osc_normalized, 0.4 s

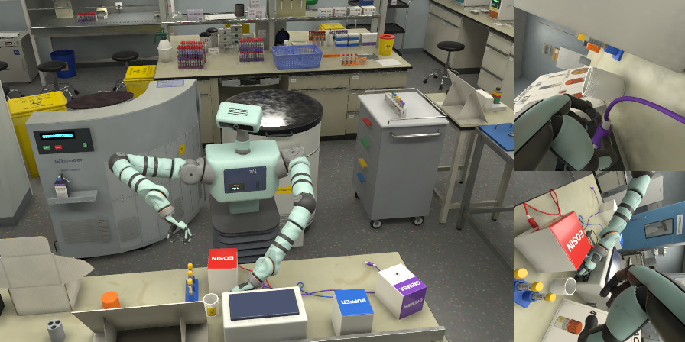R 418 -300 251, 45 -16 -88, 34 94 0, 19, tips 14 17 90, 14 62 92, 5 36 62. L 578 -101 39, 41 -19 -89, 0 98 -21, 5, tips 17 -26 90, 19 -48 91, 5 -38 52. Base. Camera 1919 -198 1427, -86 12 -50, 14 99 -1

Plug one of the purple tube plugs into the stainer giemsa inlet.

[-0.002, 0.000, 0.001, 0.000, 0.000, 0.000, 0.53, 0.000, 0.000, 0.000, 0.000, 0.000, 0.000, 0.000, 0.000, 0.000, 0.019, -0.004, -0.004, 0.000, 0.000, 0.000, 1.00, 0.012, -0.030, -0.018, 0.009, 0.022, -0.017, 0.000, 0.000, 0.000, 0.000, 0.000, 0.000]
